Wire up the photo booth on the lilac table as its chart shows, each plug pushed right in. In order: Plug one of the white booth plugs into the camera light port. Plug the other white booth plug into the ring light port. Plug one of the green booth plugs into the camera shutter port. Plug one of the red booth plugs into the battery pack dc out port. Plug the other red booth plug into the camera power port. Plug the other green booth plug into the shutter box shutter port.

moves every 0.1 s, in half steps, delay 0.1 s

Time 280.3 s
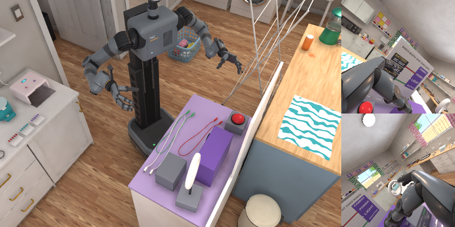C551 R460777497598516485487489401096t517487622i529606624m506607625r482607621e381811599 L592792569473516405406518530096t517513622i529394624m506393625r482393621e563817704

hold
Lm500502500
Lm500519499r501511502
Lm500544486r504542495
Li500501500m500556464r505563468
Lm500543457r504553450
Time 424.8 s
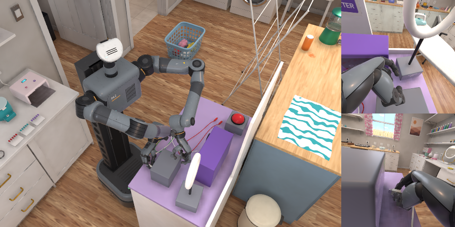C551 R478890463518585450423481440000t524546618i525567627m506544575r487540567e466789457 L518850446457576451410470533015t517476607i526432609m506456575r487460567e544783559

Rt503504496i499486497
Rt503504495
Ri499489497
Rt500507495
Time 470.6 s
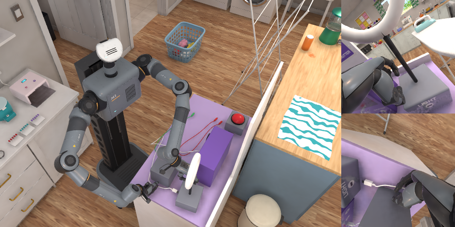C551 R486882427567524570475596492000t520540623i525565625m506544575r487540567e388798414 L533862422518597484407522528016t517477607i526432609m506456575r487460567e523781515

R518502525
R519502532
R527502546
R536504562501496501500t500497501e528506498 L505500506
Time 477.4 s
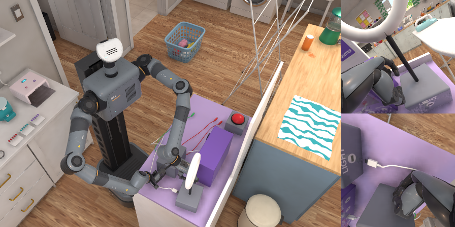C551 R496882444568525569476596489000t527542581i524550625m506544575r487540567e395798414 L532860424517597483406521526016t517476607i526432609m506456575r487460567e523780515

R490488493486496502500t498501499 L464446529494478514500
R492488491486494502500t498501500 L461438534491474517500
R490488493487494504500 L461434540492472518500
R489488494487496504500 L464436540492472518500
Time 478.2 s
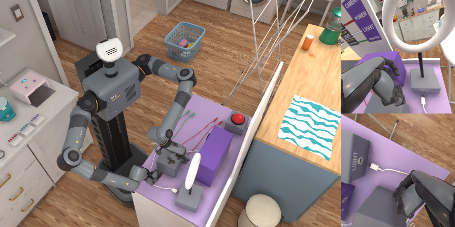C551 R492877441562541566474591468000t523544581i524547624m506544575r487540567e394787413 L517836437502596473401498488016t517476607i526432609m506456575r487460567e529768524

R492490491486496502500 L484464526490470515500
R492490494486496502500 L487468524490470515500
R492490494486496502500 L490474521490470512500
R493490493486496502500e510474502 L491478520490470512500
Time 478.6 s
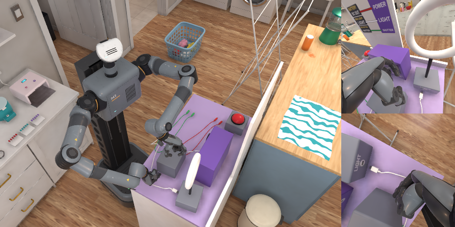C551 R490876439560548564474587459000t523544581i524547624m506544575r487540567e394782413 L513829442498594465406487469016t517476607i526432609m506456575r487460567e530766527

R492492494487496504500 L494480517490470512500
R492492494486496502500 L495484515490470512500
R493492493486496502500 L497486514490468512500
R493492493486496502500 L501488513490468512500
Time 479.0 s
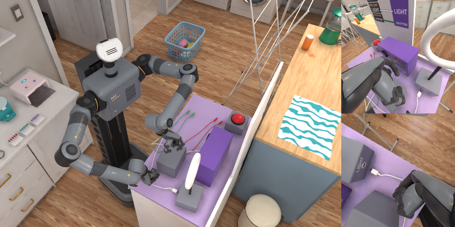C551 R488874437557557559474581448000t523544581i524547624m506544575r487540567e395777413 L511823446499590456419473448016t517476607i526432609m506456575r487460567e532766529

R493494493486498502500 L501490510488470511500
R493494493486498502500 L503494509490470510500
R493494493484496501500 L505496509491468511500
R495494494484496501500 L507496507491468511500
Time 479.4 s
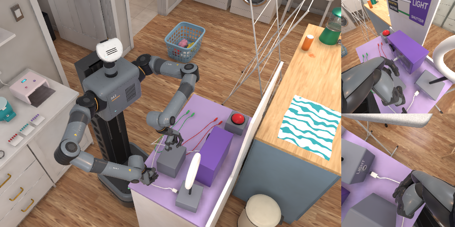C551 R486873435555564554474575439000t523544581i524547624m506544575r487540567e395773414 L511821448503586449437462433016t517476607i526432609m506456575r487460567e533767531

R496494493486498502500 L505496506490470510500
R496494493486498502500 L505498506490468510500
R497494494487498501500 L505500506493472510500
L504500504496486504500
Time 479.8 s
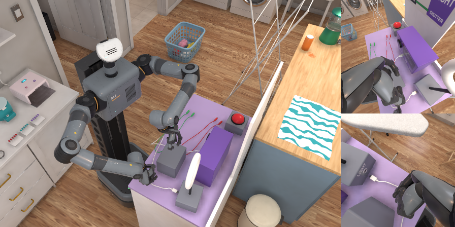C551 R485872434553570548475567430000t523544581i524547624m506544575r487540567e396770414 L513820449510582444458453423016t517476607i526432609m506456575r487460567e534769532

R500500500 L501498501499496501500
hold
hold
hold
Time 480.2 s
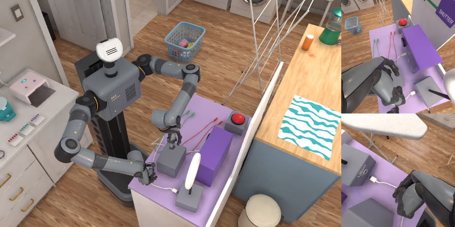C551 R485871433553571546475565428000t523544581i524547624m506544575r487540567e396770414 L513820450512582443465450421016t517476607i526432609m506456575r487460567e535769533

hold
R500498503
R498496504
hold
hold
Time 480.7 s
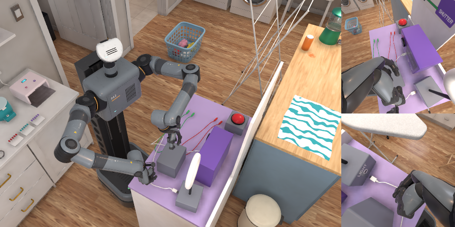C551 R485871434553571546475565428000t523544581i524547624m506544575r487540567e396770414 L513820450511582443464450421016t517476607i526432609m506456575r487460567e535769533

hold
Rt500500501
Rt499499515i501513504
Rt497483536i503531506
Rt495455540i505550501
Rt495449527i504545496
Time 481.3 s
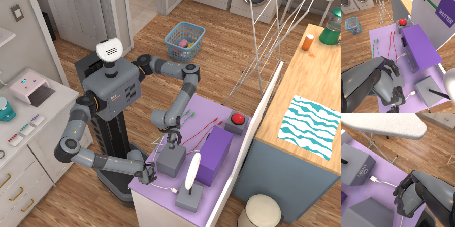C551 R485871434553571546475565428000t522543596i525560627m506544575r487540567e396770414 L513820450511582443464450421016t517476607i526432609m506456575r487460567e535769533

Rt497460509
Rt498479498
hold
Rt500496499
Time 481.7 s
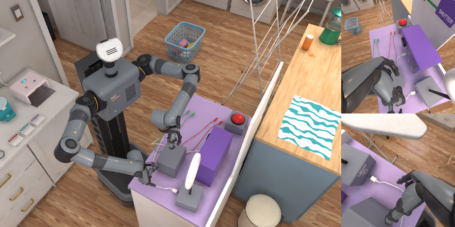C551 R485871434553571546475565428065t517491623i528600625m506544575r487540567e396770414 L513820450511582443464450421016t517476607i526432609m506456575r487460567e535769533

hold
hold
hold
R499500496494498500500t500504501i500501499 L504500502496486504500
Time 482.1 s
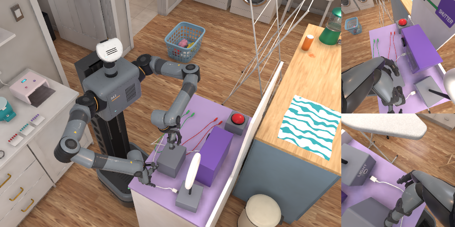C551 R485871434553571546475565428069t517487622i529601625m506544575r487540567e396770414 L513820450511582443464450421016t517476607i526432609m506456575r487460567e535769533

R500502492487498501500t500509502i500496500 L508500503491472508500
R500500492486498502500t500515502i499491500 L510502505490466510500
R500498494487498501500i499492499 L510504505491466508500
R499496496486498500500t500508500 L510502502491466508500
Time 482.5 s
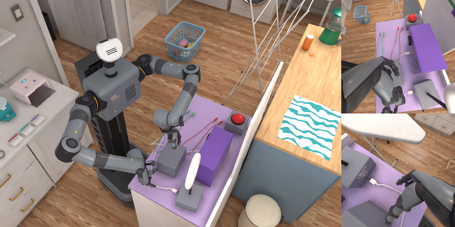C551 R485871432551575541476559423055t517497624i528593627m506544575r487540567e397769414 L515820450519579442484444419016t517476607i526432609m506456575r487460567e535771534

R497496494486498500500i500495493 L508502500490466510500
R497498494487498501500t500501496i500491487 L510504502491466511500
R500500494487498501500t500506492i500489485 L510504502491466511500
R503498494486500500500t500512484i499490489 L511504500491466508500
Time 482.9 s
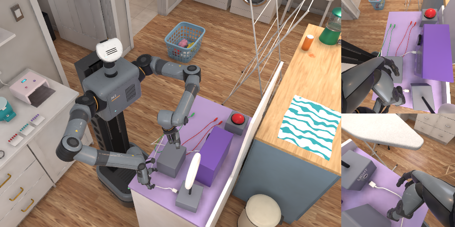C551 R484871430551579535477551417043t517504623i527582617m506544575r487540567e399768415 L518821450528577443509438422016t517476607i526432609m506456575r487460567e536773535

R502498496486500500500t500511486i499492495e516492502 L513504499491466508500
R502500496487498501500t500509491i500497499 L511504500491468511500
R500500494487498501500t500502500i500499500 L511504500491468511500
R503500494487500498500t500505499i499493498m500500498r500500498 L513504499491466508500
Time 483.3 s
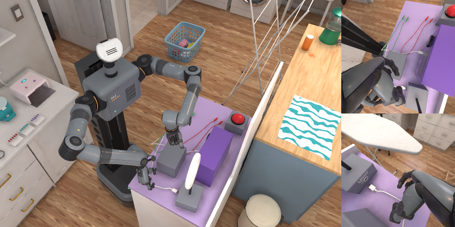C551 R484871429550582527478542412025t517517608i526573609m506544575r487540567e402766415 L521822450537576446533435432016t517476607i526432609m506456575r487460567e537775536

R504502496487500498500t500502499i500498500m500500499r500500499 L513504499491466508500
R504504496487498501500t500505498i500496499 L511504497493466510500
R506504495486498500500t501512497i500491497m500500498r500501498 L511506497493466510500
R507504493487500498500t500501500i500502501m500500501r500500501 L511506497493468510500
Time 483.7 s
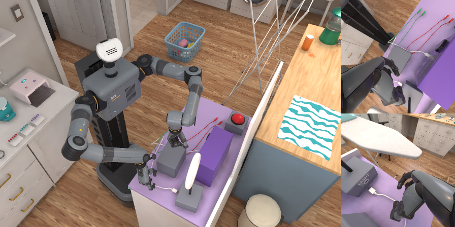C551 R485872428550584519479534408019t518521608i526569608m506544574r487540566e405767415 L524823450546575453554434447016t517476607i526432609m506456575r487460567e538777537

R510506493487500498500 L513504499493468510500
R513508493486500500500 L513504499493466510500
R516508493486500500500 L513504499491466508500
R519510493487498498500 L514506498491466508500
